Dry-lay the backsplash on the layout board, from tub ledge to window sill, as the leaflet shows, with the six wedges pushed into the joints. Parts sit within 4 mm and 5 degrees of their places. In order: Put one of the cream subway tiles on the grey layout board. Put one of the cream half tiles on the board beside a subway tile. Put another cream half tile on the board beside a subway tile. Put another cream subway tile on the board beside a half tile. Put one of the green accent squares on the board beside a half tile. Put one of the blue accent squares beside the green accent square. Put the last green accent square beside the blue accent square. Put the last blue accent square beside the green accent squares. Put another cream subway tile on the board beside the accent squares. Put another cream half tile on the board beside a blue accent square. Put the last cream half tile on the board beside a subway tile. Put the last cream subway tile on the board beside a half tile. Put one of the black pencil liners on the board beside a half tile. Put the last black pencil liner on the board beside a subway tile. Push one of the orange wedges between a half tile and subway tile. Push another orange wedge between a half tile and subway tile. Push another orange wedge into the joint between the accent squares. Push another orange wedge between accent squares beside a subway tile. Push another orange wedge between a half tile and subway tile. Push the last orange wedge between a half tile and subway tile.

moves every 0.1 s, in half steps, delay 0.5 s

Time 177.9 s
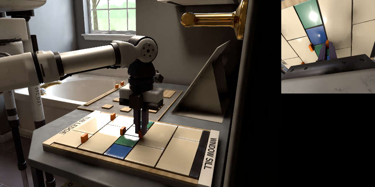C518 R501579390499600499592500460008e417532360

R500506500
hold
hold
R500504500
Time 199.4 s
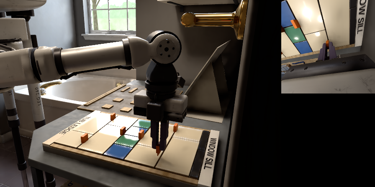C518 R511575364500600499592500460008e422529362

hold
R500502500
R502506501
R502510501
R500510500
R500510500
R500510500
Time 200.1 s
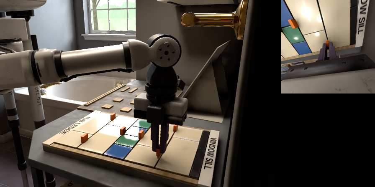C518 R511577364500600499592499460008e422530362

R500510500
R500508500
R500506500
hold
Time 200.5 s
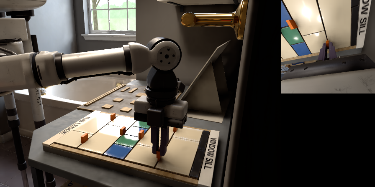C518 R511578364500600499592500460008e422530362

hold
R500504500
R500502500499500502512
hold
hold
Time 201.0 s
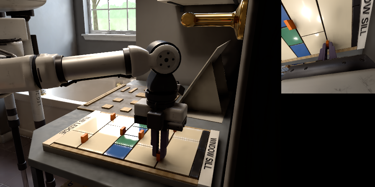C518 R511580364500600499592499460008e422531362

hold
R498498499
R500488500
R500474500500500500508
R499452502
R494436505500500500509
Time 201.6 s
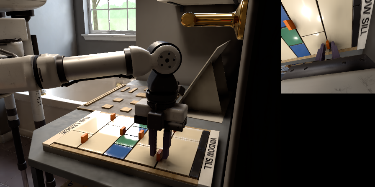C518 R511580364500600499592500460020e422531362

R480428518
R465430529500498500510
R449436540
R441444549502500501509
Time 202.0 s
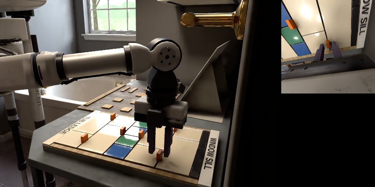C518 R511578364500600499592500460028e422530362

R437448554
R436450555500500500507
R440454550
R447460543502500501503
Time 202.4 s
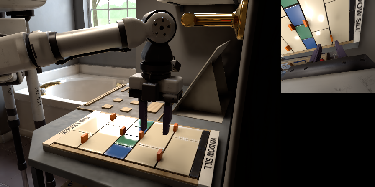C518 R507563367500600498592499460047e419522362

R462472532
R478482521
R489492509
hold
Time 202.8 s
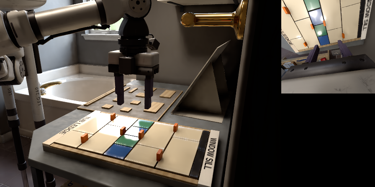C518 R495552379500600499592499461063e409516360

hold
hold
hold
hold
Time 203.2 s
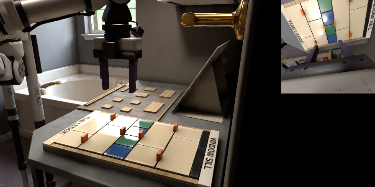C518 R486545386500600499592500461066e404512360

hold
hold
hold
hold
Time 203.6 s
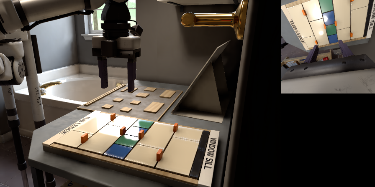C518 R486545386500600499592500461066e404512360

hold
hold
hold
hold
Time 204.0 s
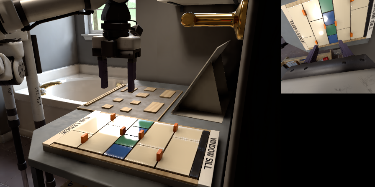C518 R486545386500600499592500461066e404512360

done
